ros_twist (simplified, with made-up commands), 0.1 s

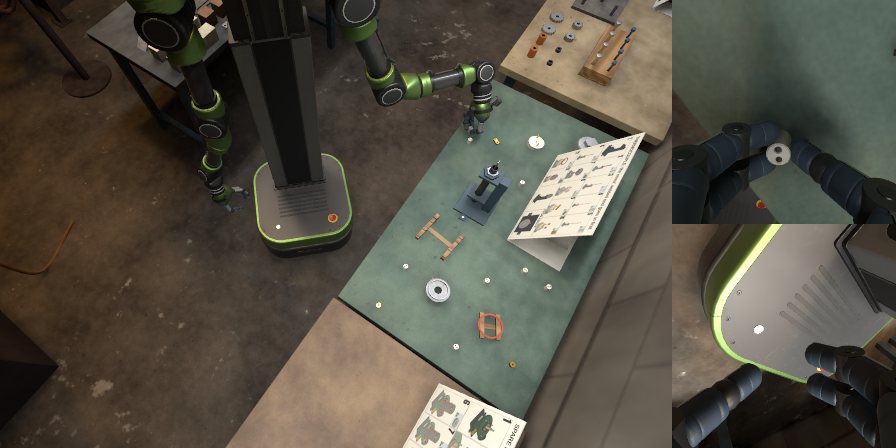R 100 -253 465, -4 54 -84, -72 57 40, 29, tips 0 -24 145, 12 23 147, -12 23 146. L 98 698 762, 0 0 -100, 99 16 0, 6, tips 0 12 145, 12 -12 146, -12 -12 146. Base. Camera 959 50 2042, -40 5 -92, 16 99 -2

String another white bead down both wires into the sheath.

right_twist: {linear: {x: 0.000, y: 0.000, z: 0.000}, angular: {x: 0.00, y: 0.00, z: 0.00}}
right_gripper: {position: 0.029}
right_thumb: {thumb_x: 0.000, thumb_y: 0.000, thumb_z: 0.000}
right_index: {index_x: 0.000, index_y: 0.000, index_z: 0.000}
right_middle: {middle_x: 0.000, middle_y: 0.000, middle_z: 0.000}
left_twist: {linear: {x: 0.034, y: -0.011, z: 0.115}, angular: {x: 0.00, y: 0.00, z: 0.00}}
left_gripper: {position: 0.000}
left_thumb: {thumb_x: 0.000, thumb_y: 0.000, thumb_z: 0.000}
left_index: {index_x: 0.000, index_y: 0.000, index_z: 0.000}
left_middle: {middle_x: 0.000, middle_y: 0.000, middle_z: 0.000}
cmd_vel: {linear: {x: 0.000, y: 0.000}, angular: {z: 0.00}}
